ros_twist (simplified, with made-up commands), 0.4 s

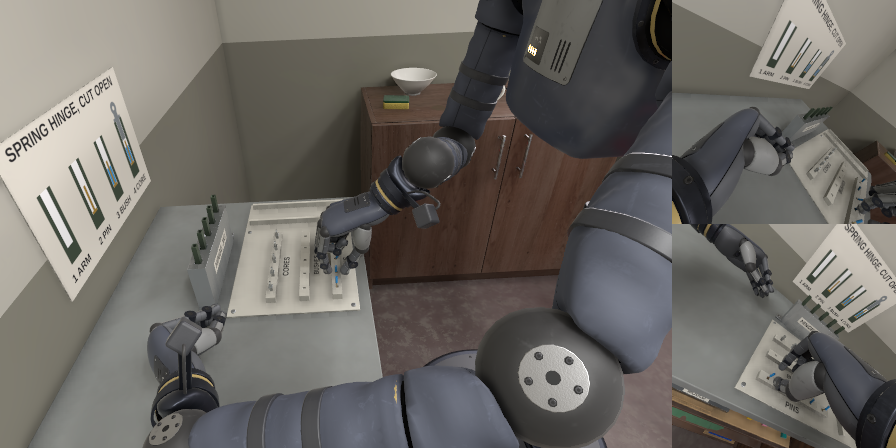R 413 37 49, 17 0 -99, 98 -3 17, 3, tips 14 34 124, 16 61 126, 6 44 74, -10 41 65, -21 40 59. L 592 139 68, -37 -86 -34, -92 40 0, 0, tips 14 -39 123, 22 -48 125, 4 -49 125, -12 -51 122, -28 -53 110. Base. Camera 436 547 499, -4 -81 -58, -100 7 -3

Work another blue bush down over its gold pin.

right_twist: {linear: {x: -0.002, y: -0.165, z: 0.018}, angular: {x: 0.00, y: 0.00, z: 0.00}}
right_gripper: {position: 0.003}
right_thumb: {thumb_x: 0.000, thumb_y: 0.000, thumb_z: 0.000}
right_index: {index_x: 0.000, index_y: 0.000, index_z: 0.000}
right_middle: {middle_x: 0.000, middle_y: 0.000, middle_z: 0.000}
right_ring: {ring_x: 0.000, ring_y: -0.003, ring_z: 0.002}
right_little: {little_x: -0.001, little_y: -0.003, little_z: 0.002}
left_twist: {linear: {x: 0.000, y: 0.000, z: 0.000}, angular: {x: 0.00, y: 0.00, z: 0.00}}
left_gripper: {position: 0.000}
left_thumb: {thumb_x: 0.000, thumb_y: 0.000, thumb_z: 0.000}
left_index: {index_x: 0.000, index_y: 0.000, index_z: 0.000}
left_middle: {middle_x: 0.000, middle_y: 0.000, middle_z: 0.000}
left_ring: {ring_x: 0.000, ring_y: 0.000, ring_z: 0.000}
left_little: {little_x: 0.000, little_y: 0.000, little_z: 0.000}
cmd_vel: {linear: {x: 0.000, y: 0.000}, angular: {z: 0.000}}
